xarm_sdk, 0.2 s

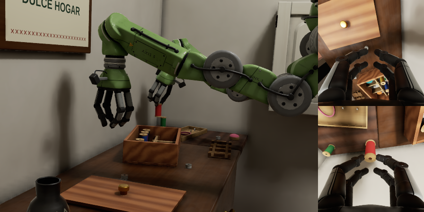R 705 -331 164, 41 -7 -91, 16 99 0, 24, tips 19 -21 147, 18 19 147, -18 13 145, -18 -14 145. L 639 245 169, 0 0 -100, 96 -29 0, 13, tips 18 14 146, 18 -15 146, -18 -15 146, -18 14 147. Base. Camera 213 1164 359, 30 -94 -14, -95 -31 5
right.set_servo_cartesian([705.2, -330.8, 164.0, -179.8, 24.5, 171.1])
right.set_gripper_position(162)
right.move_thumb(18.8, -21.3, 147.3)
right.move_index(18.4, 18.7, 146.7)
right.move_middle(-18.4, 13.4, 145.2)
right.move_ring(-18.4, -13.9, 145.1)
left.set_servo_cartesian([639.2, 244.8, 169.4, 180.0, 0.1, 72.9])
left.set_gripper_position(86)
left.move_thumb(18.4, 14.3, 146.4)
left.move_index(18.4, -14.5, 146.2)
left.move_middle(-18.4, -14.7, 146.3)
left.move_ring(-18.4, 14.3, 146.7)
base.move(0.0, 0.0, 0.0)

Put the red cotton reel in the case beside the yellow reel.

right.set_servo_cartesian([697.0, -274.4, 162.1, -180.3, 24.2, 181.4])
right.set_gripper_position(63)
right.move_thumb(18.8, -15.3, 145.3)
right.move_index(18.4, 12.7, 144.6)
right.move_middle(-18.4, 13.3, 145.3)
right.move_ring(-18.4, -13.4, 145.5)
left.set_servo_cartesian([639.2, 245.7, 169.2, 179.9, 0.2, 72.9])
left.set_gripper_position(84)
left.move_thumb(18.4, 13.6, 146.3)
left.move_index(18.4, -14.6, 146.2)
left.move_middle(-18.4, -14.8, 146.3)
left.move_ring(-18.4, 14.3, 146.6)
base.move(0.0, 0.1, 0.0)
